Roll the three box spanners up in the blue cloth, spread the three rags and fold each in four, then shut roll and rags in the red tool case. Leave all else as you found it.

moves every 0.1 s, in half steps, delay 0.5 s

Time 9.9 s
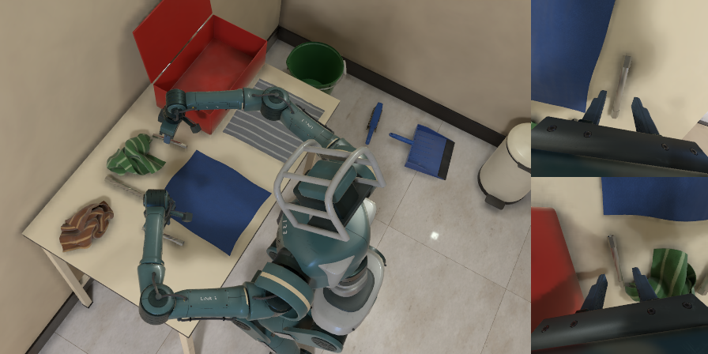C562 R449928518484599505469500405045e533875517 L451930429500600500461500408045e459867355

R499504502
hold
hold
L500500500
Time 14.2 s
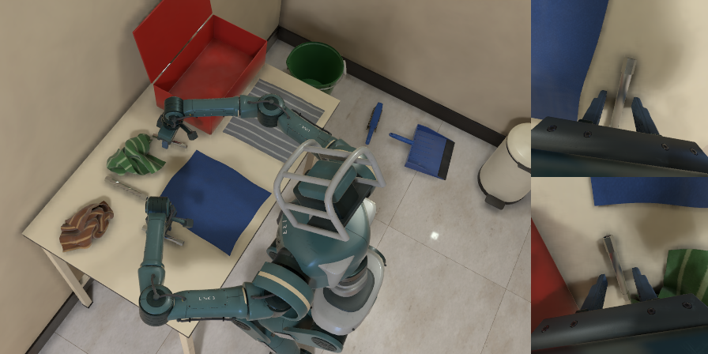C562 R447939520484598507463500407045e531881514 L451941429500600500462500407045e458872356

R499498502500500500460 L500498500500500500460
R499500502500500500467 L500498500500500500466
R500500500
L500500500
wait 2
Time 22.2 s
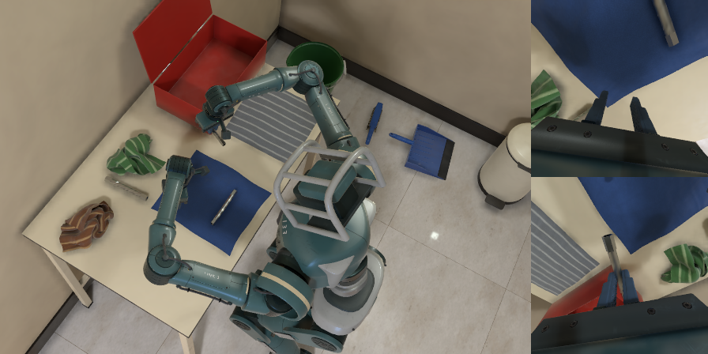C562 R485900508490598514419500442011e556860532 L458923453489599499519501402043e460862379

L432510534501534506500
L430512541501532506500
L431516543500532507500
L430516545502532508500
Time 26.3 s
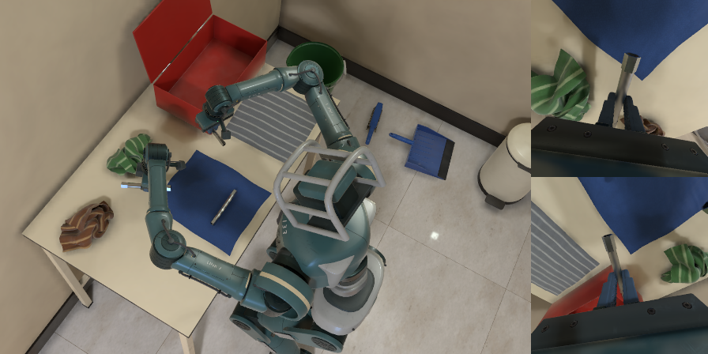C562 R485900508490598514419500442011e556860532 L437924464479598500500500400016e463865390

L563504496501464498500
L564506497500464500500
L566508498500466500500
L564508497501466498500
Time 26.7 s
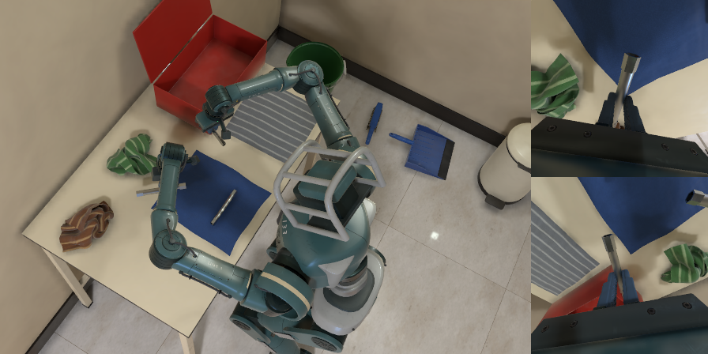C562 R485900508490598514419500442011e556860532 L450923461479598495527500404016e463861390

L563508498501466498500
L563508498498466499500
L563510498498464499500e514492523
L558518499500464500500
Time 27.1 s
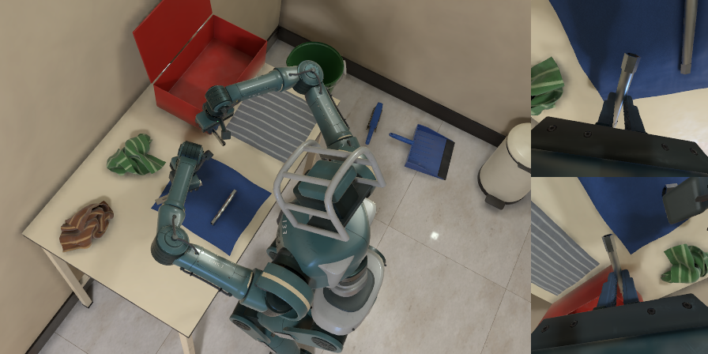C562 R485900508490598514419500442011e556860532 L464924460482598489551500414016e465860392

L550524500500468500500
L539532499501478498500
L525536502501486498500
L513534502
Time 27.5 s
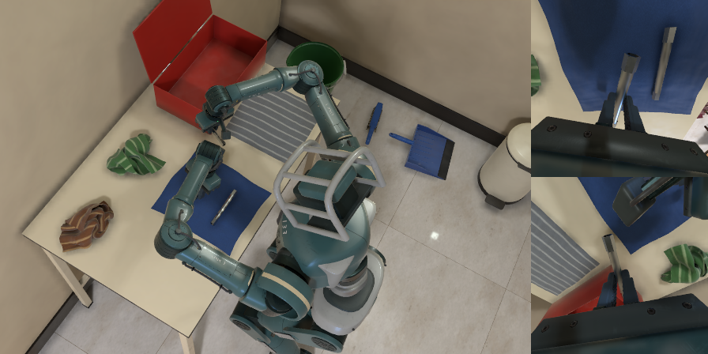C562 R485900508490598514419500442011e556860532 L478926459485598485572500430016e467859397

L504530501
L502518501
hold
hold
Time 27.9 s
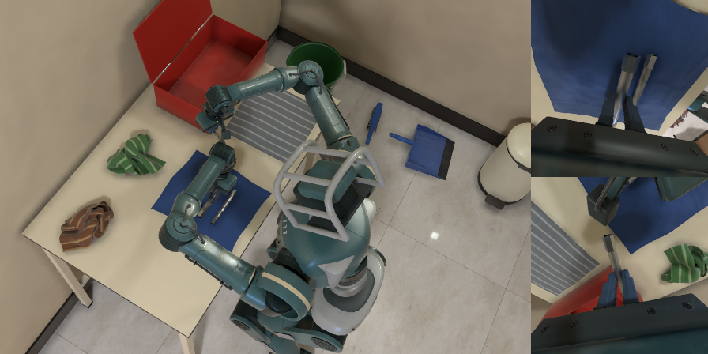C562 R485900508490598514419500442011e556860532 L489931459489598482586500449016e469860401

hold
L500500500
L500502500
L500504500
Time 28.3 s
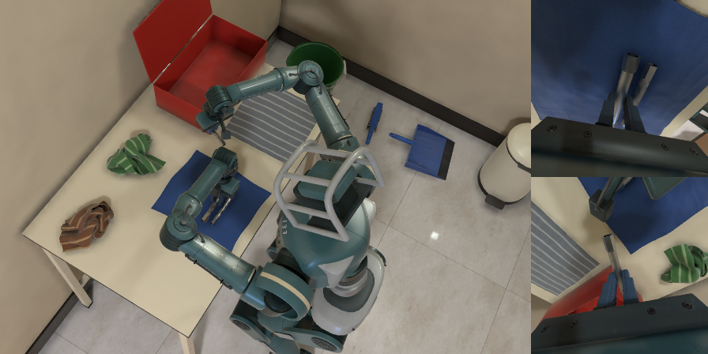C562 R485900508490598514419500442011e556860532 L491937459490598482587500451016e469864403

L500506500
L500506500
L500506500
L500498500
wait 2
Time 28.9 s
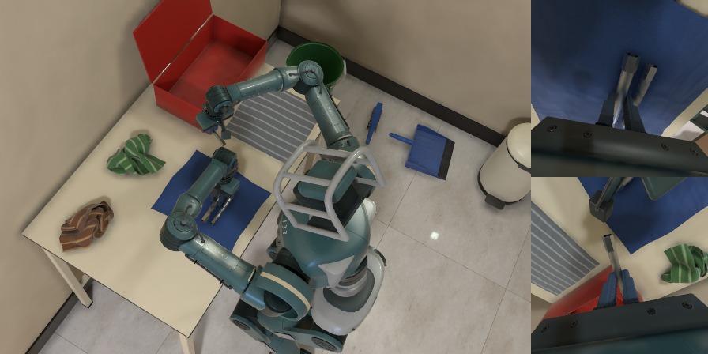C562 R485900508490598514419500442011e556860532 L491938459490598482587500451016e469864403

hold
L500500500
hold
L498500499500500500510
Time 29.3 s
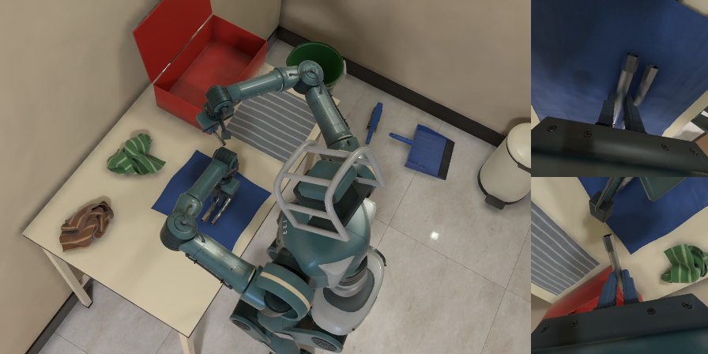C562 R485900508490598514419500442011e556860532 L491938460490598481587500451016e469864403

L498500499500500500507
hold
hold
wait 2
L498474492504500501500
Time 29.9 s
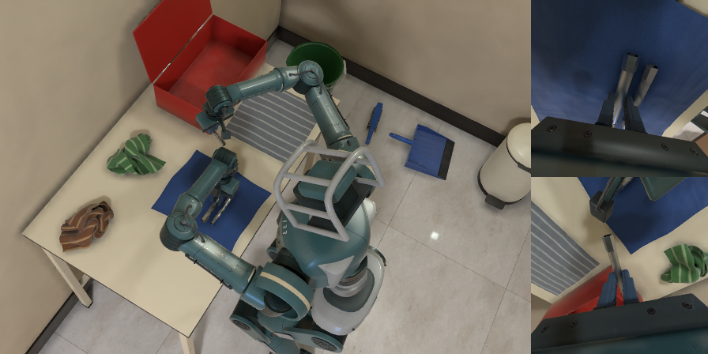C562 R485900508490598514419500442011e556860532 L491938459490598482587500451022e469864403

L496450481508500498503
L493450467510500495500
L490462453512500493500
L488470442513500492500
L488478435513500492505
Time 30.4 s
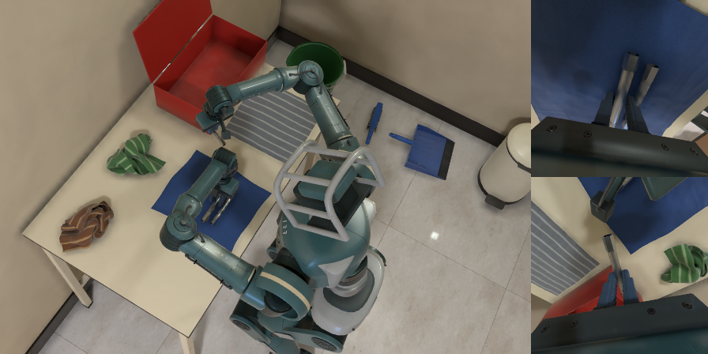C562 R485900508490598514419500442011e556860532 L491938459490598482587500451023e469864403

L486480431512500493500
L486480431512502493500
L487480429510502492500
L486480431510500492505
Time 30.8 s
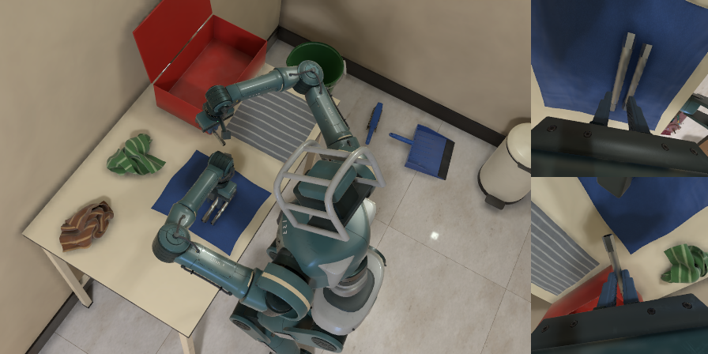C562 R485900508490598514419500442011e556860532 L489928452493599489587501451026e464859391

L486480431512500493500e511510392
L488482435512500493500e519506398
L495490461e512506441
L498498489501500498500
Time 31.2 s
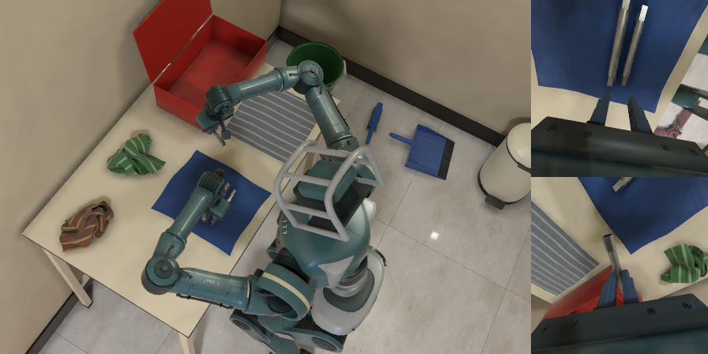C562 R485900508490598514419500442011e556860532 L486923437498600500587501451031e460859368

L499500502
hold
hold
Re504490498
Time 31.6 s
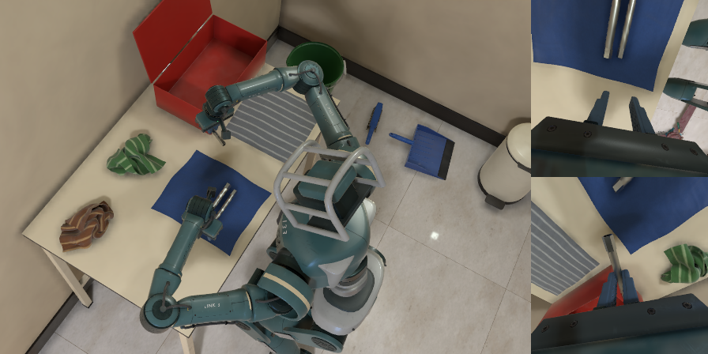C562 R485900508490598514419500442011e556860532 L483919422504600509587501451036e462861345

Re508476495
Re506474494
R503504488500508500500e503474492
R508514469500522500500e493478488
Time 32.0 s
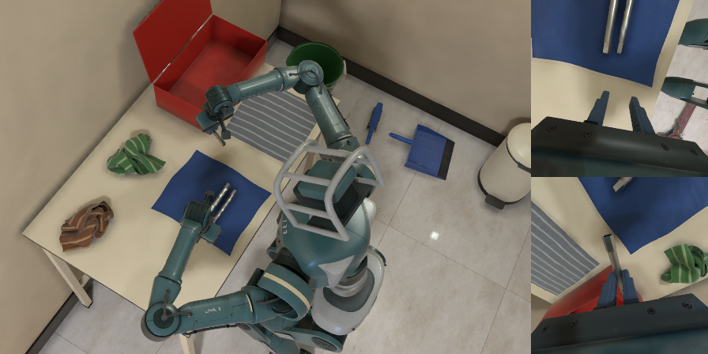C562 R485900508490598514419500442011e556860532 L483919421505599510587501451036e463862343

R510518459500532500500
R510520456500532500500
R510520456500532500500
R511520454500532500500
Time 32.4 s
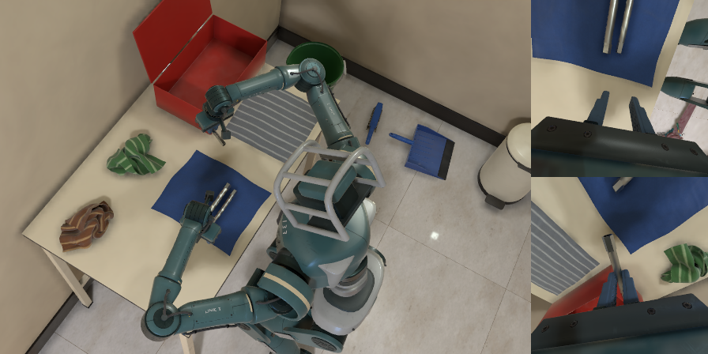C562 R485899508490598514419500442011e557856531 L483918421505599510587501451036e463862343

R512520456500534500500
R511520454500534500500
R511520454498532499500
R511520454500532500500
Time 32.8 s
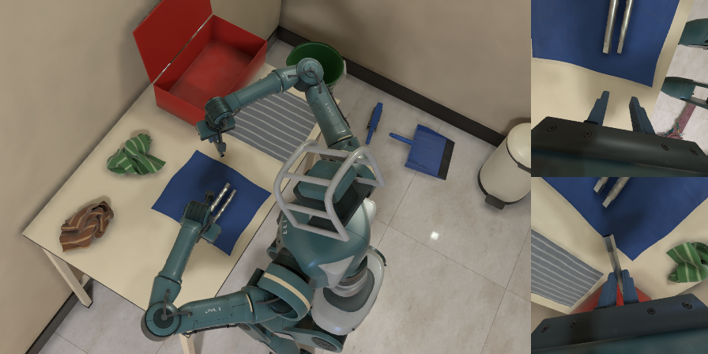C562 R487903500493598516409500460011e555853528 L483919421505599509587501451036e463862343

R511518454499532502500
R511518454499532502500e478494479
R510524456500534500500e476494475
R509530453500534500500
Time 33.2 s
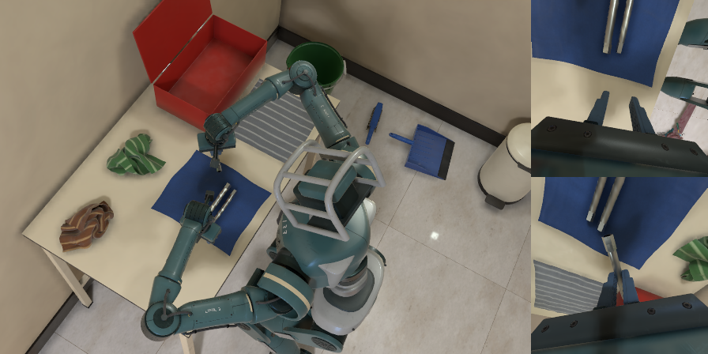C562 R489907490497598518401500484011e549853525 L483919421505599509587501451036e463862343

R508536451500532500500
R507544449500532500500
R505552448499532502500
R505558448499532502500e466514468
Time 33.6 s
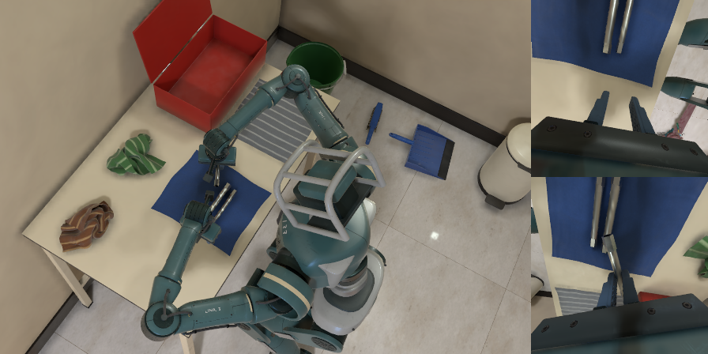C562 R491912480502598517400500509011e544852521 L483919421505599509587501451036e463862343

R505544463500522500500e475504472
R504518483500510500500e490500486
hold
R500498500
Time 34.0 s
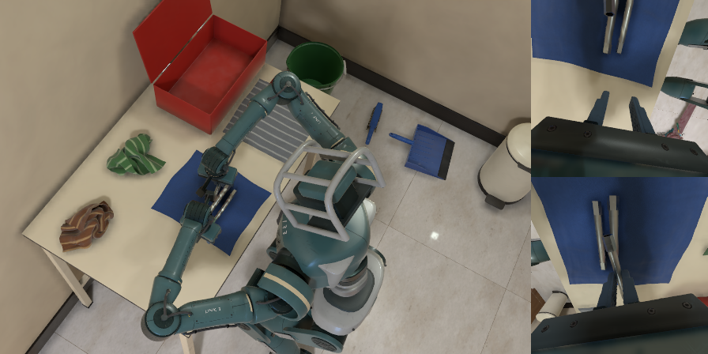C562 R493920469506598517406500534011e537854514 L483918421505599509587501451036e463862343

hold
hold
Re501490496
Re504466483
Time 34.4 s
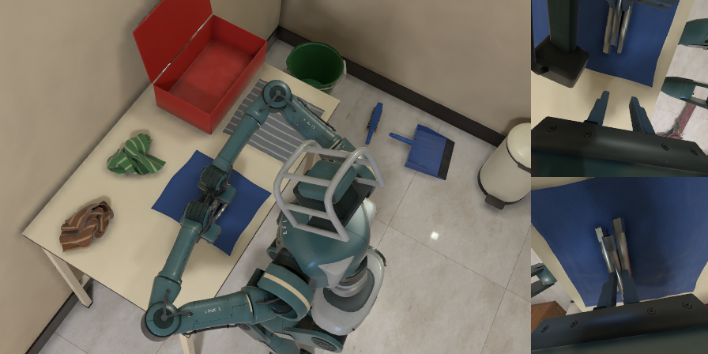C562 R493929461509598516413500549011e532856509 L483919421505599509587501451036e463862343

R500500500e506442468
R501500503e510432459
R501500503e510434452
R501500503501500498500e511440447
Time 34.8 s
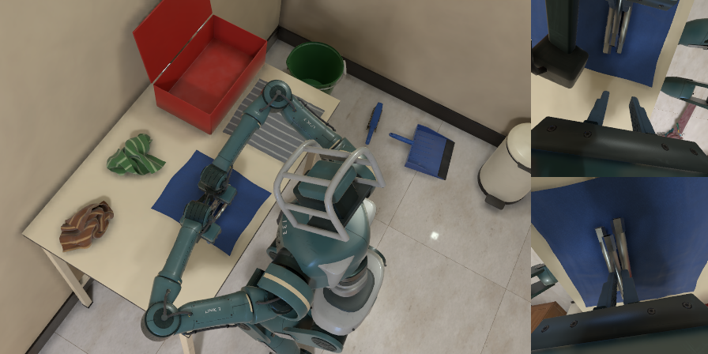C562 R493929461509598515413500549011e532855509 L483918421505599509587501451036e463862343

R501500503e510446444
Re511450440
R502500501500502500500e512454438
R502502501e510464444
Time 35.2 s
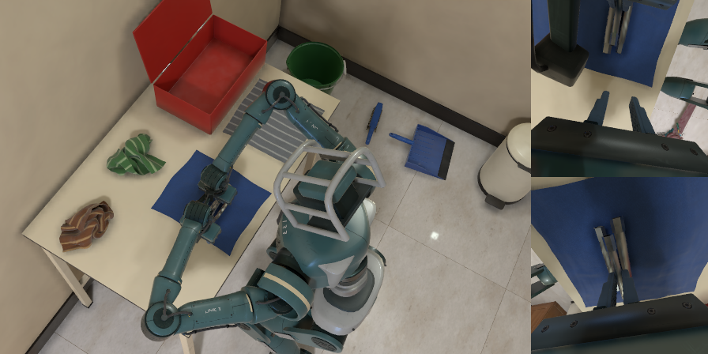C562 R493929461508598515413500549011e533845503 L483919421505599509587501451036e463862343

R500508500
R498514499
R498516499
R501516498500502500500e493504493
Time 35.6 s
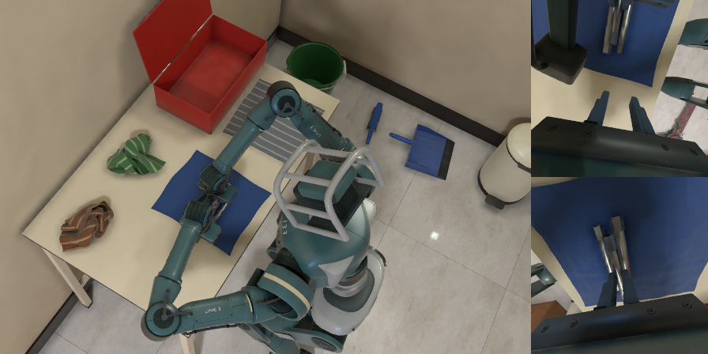C562 R493929461509598515413500549011e536832491 L483919421505599509587501451036e463862343

Re498500492
R500502500
hold
hold
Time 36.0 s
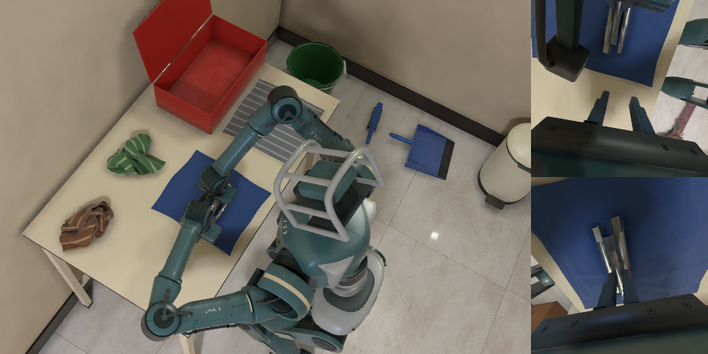C562 R493931460509598515413500549011e536829483 L483919421505599509587501451036e463862343

hold
R500502500
R500504500e497508512
R500506500e495510518
R500506500e495510516
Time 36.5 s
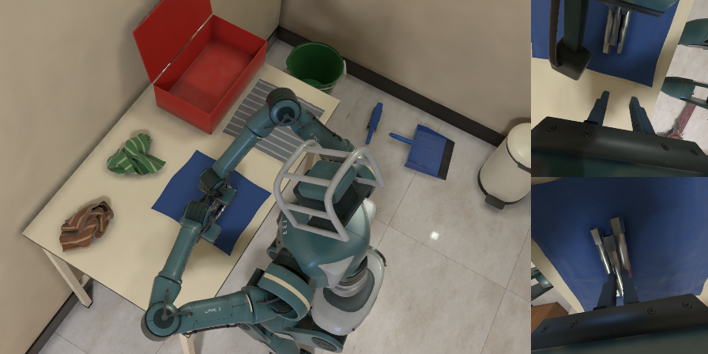C562 R493933460509598515413500550011e535829482 L483919421505599509587501451036e463862343

R500506500e496510514
R500500500e502498497
hold
hold
hold
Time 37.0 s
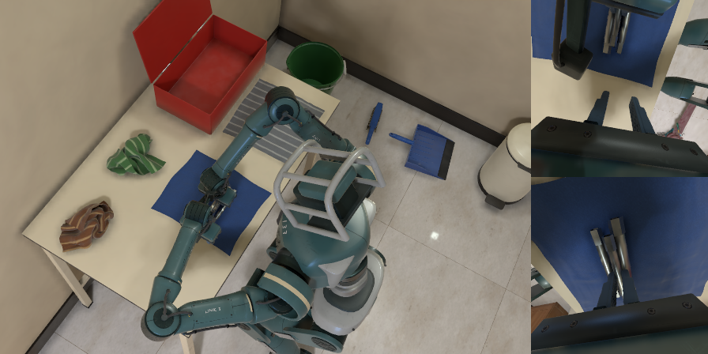C562 R493934460509598515413500550011e534831484 L483918421505599510587501451036e463862343

hold
hold
R500498500
R500498500500500500510e500504512
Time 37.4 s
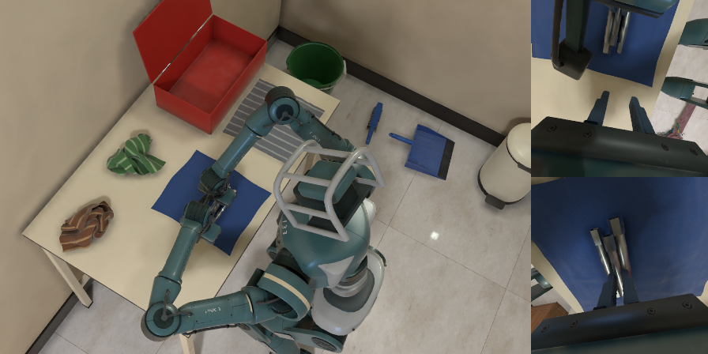C562 R493934460509598515413500550011e534831484 L483919421505599510587501451036e463862343

R500498500500500500509
hold
hold
hold
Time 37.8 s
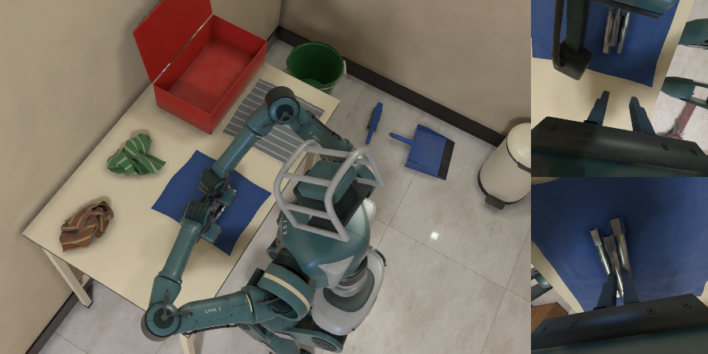C562 R493934460509598515413500550011e534831484 L483918421505599510587501451036e463862343

hold
R508482505496498502504 L511508502
R521466511492498505507 L523516505
R532470516491498506500 L529520507
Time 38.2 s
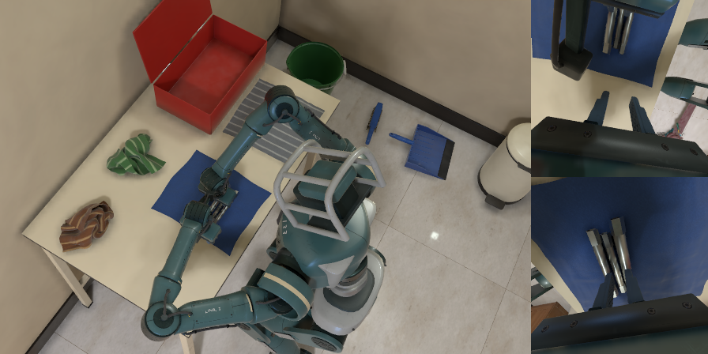C562 R493933460509598515413500550020e534831486 L483919421505599510587501451036e463862343

R541486515490500505500 L527520506
R548496515490500505500 L527520503
R551502517488500507504 L526520505
R554506516487500506500e545500556 L527520506
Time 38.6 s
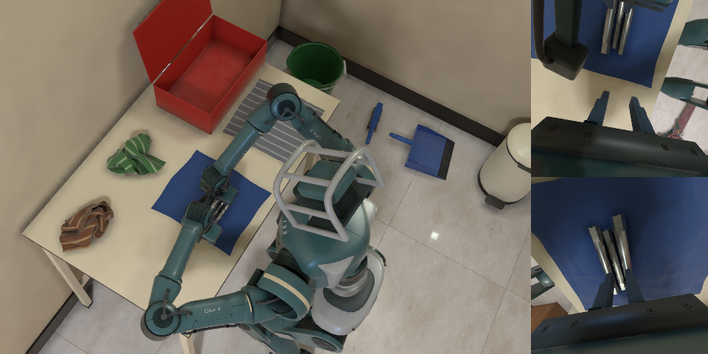C562 R494930461508599513413500549025e536830487 L485920421505599510587501451036e463862343

R556508517488500504503e546516573 L527520506
R556508517490500505500e548528579 L527520506
R557508516488500507500e553534580 L527518506
R557508516488500507500e558542579 L527518506498500499500
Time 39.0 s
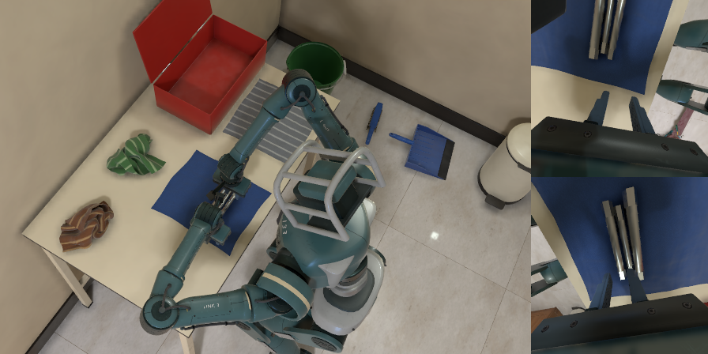C562 R504928464503600506413499549031e546825496 L491924422505599509587501451036e461863347

R552508515490500505500e558548572 L526518505
R529506510e536532543 L515512503
R511502502498500499503e511512512 L504504501
hold
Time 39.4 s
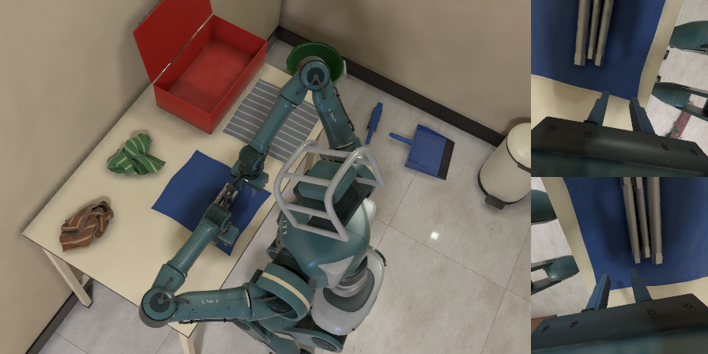C562 R516929468498600497413500549034e556828510 L497929423505599509587501451036e460864352

R500500500500500500500
hold
hold
R499512497e488514507 L497514501
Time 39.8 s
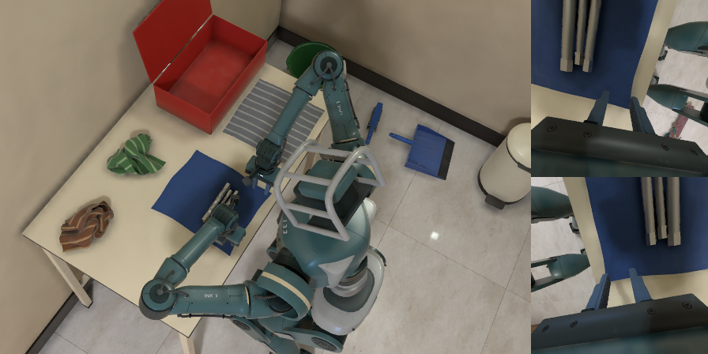C562 R525931471494599491413500549035e568836525 L501932424505600509587500451036e459864357

R499524494e478530512 L497528501
R500530493e477536514 L497534501501500498500
R500526493e480536513 L497530501
R501516496e487524508 L499518502
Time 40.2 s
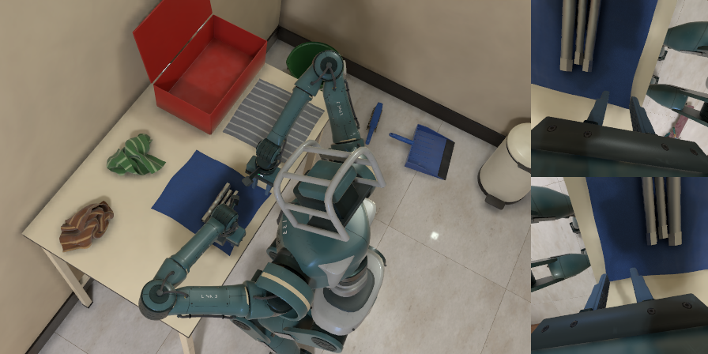C562 R525931471494599491413500549037e568836525 L501932424505599509587500451036e459864357

hold
hold
hold
R500500500
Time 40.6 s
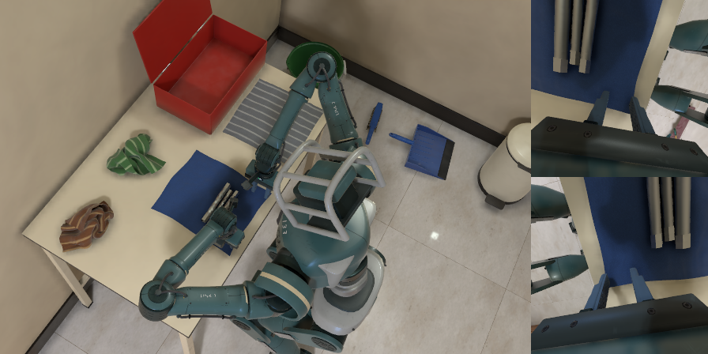C562 R525936470495599491413500549037e564841527 L501937424506599509587500451036e459867357

R500502500 L500502500
R500504500 L500506500
R500506500 L500506500
R500506500 L500504500
R500504500 L500506500
R500504500501500498497
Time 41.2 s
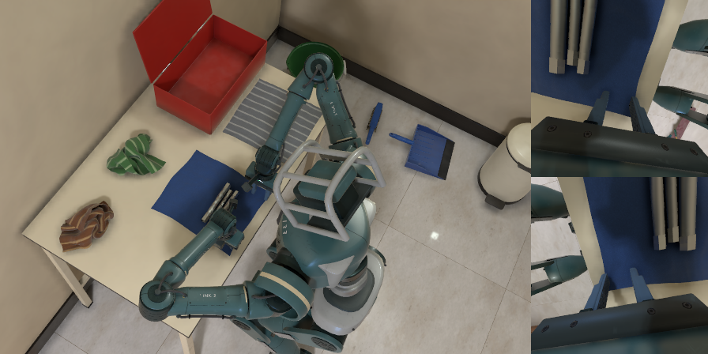C562 R525938470495599491413500549037e563844528 L501939425506599509587500451036e458868358

R498506499
hold
hold
hold
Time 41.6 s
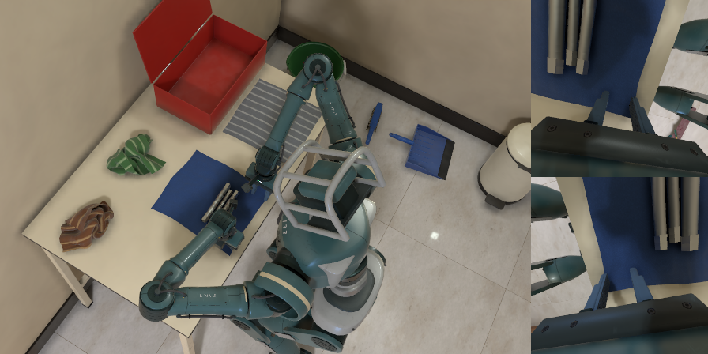C562 R525939469495599491413500549037e562845528 L501940425506599509587500451036e458869358

hold
R500506500497500501497 L499504502502500501495
R497504501 L496504502
R496504502500500500493 L495504504500500500490
R495504504 L493506503
R495504504500500500495 L493504503500500500495
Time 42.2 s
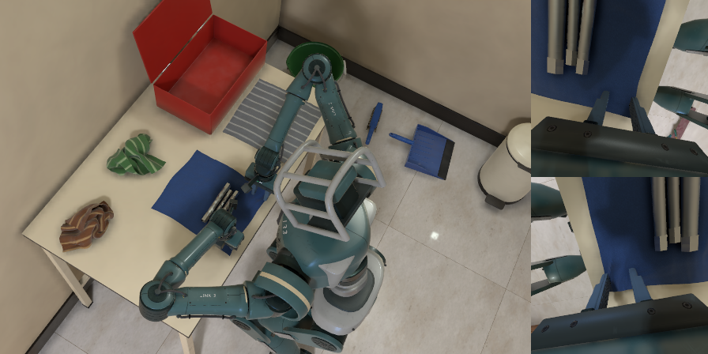C562 R525939469495600492413500549034e561845528 L501940425506599509587499451036e458869358

R495506504 L493504503
R495506504500500500495 L495506504502500501495
R493506503 L493506503
R493504503500500500495 L493504503500500500494
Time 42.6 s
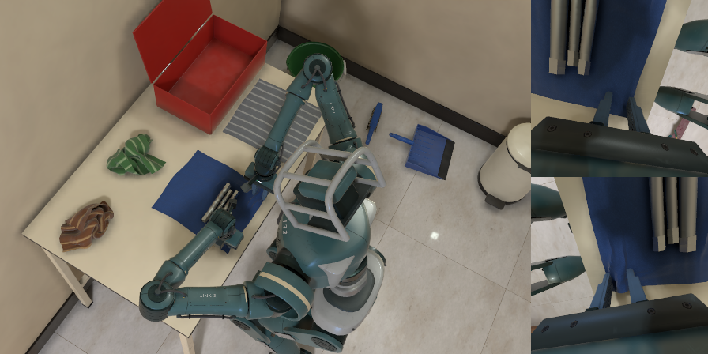C562 R524939470495599491413500549026e562845528 L500940425506599509587499451026e458869358

R495504504 L493506503
R495506504498500499496 L493506503499500502497
R495506504 L493504503
R495506504 L493504503500500500495
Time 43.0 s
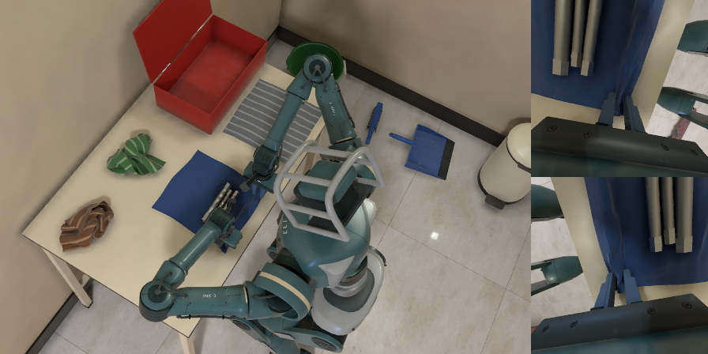C562 R524939470495599491413500549016e562845528 L499940426506599510587500451016e458869358

R493504503 L493506503
R495506504
hold
R499504502
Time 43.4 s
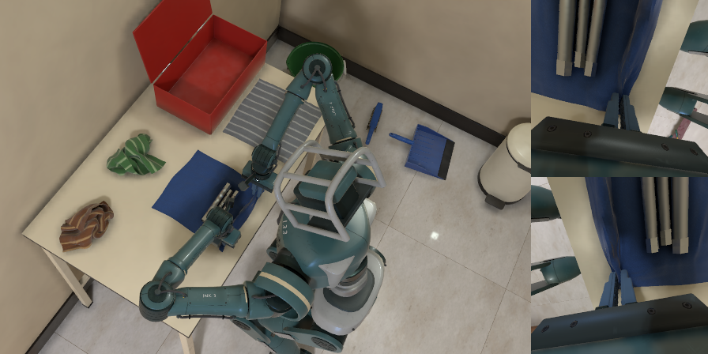C562 R522939471495599491413500549007e562846528 L498940426505599509587500451006e458869358

hold
R499506502
hold
hold
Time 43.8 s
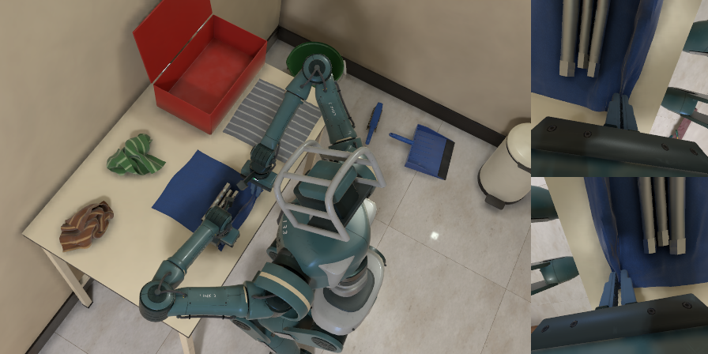C562 R522938471495599490413500549007e562846529 L497940427506599509587500451002e458869358

R500502500
Re499512504
R499504502
hold
hold
R500504500500500500497
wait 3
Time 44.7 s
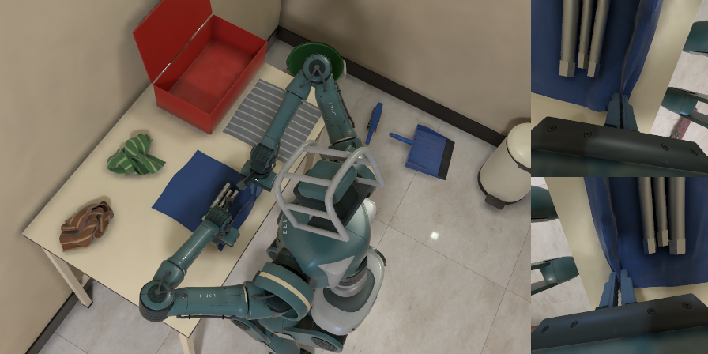C562 R522938471495599490413500549007e562847529 L497940427506599509587500451002e458869358

hold
R500504500501500498497
hold
hold
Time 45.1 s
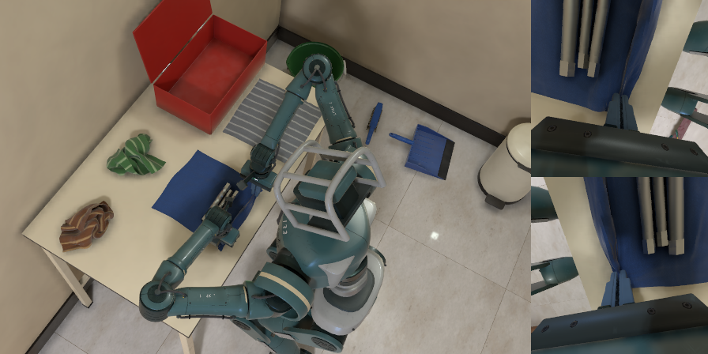C562 R521938471494599491413500549002e562847529 L497940427506599509587500451002e458869358

R502504501
R499498502498500496500 L497498501498500499500
R496488502495502492500 L493488503496500495500
R492480505495502490500 L492480505494500491500
R490476508494500487500 L492476505492500487500
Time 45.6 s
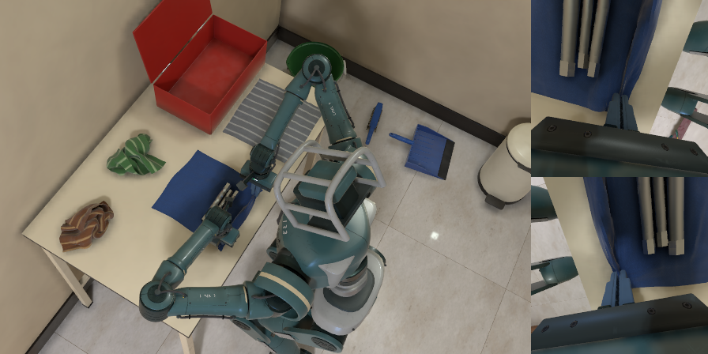C562 R521938471495599491413500549002e562847529 L497940427506599509587500451002e458869358

R490480508493500486500 L491478506491500485500
R488482507491500485500 L490482505491500485500
R486484507491500485500 L490484505493500486500
R486486507491500485500 L488486507493500486500
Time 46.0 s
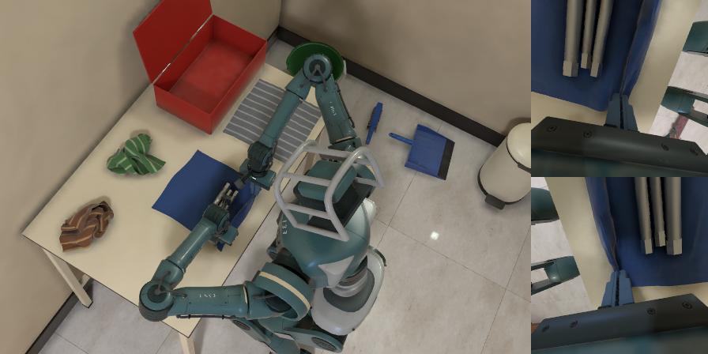C562 R521937472499599489413504550002e562848530 L496938427508599507587496451002e458869358

R487488508492500483500 L486488507491500485500
R485490509493500486500 L486490507491500485500
R486492507493500486500 L486492507491500485500
R486492507493500486500 L486492507491500485500
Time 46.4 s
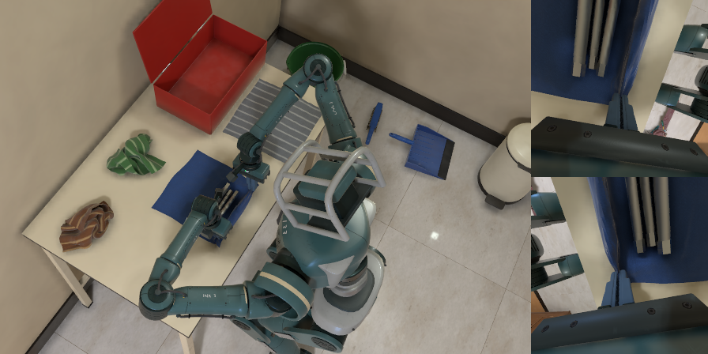C562 R518932473509598482414517549002e563849530 L494933428519598501586483452002e458869358

R485494509491500485500 L485494509491500485500
R485496509491500485500 L485496509492500487500
R485500509494500484500 L485498509492500487500
R486502507494500484500 L486500507491500485500
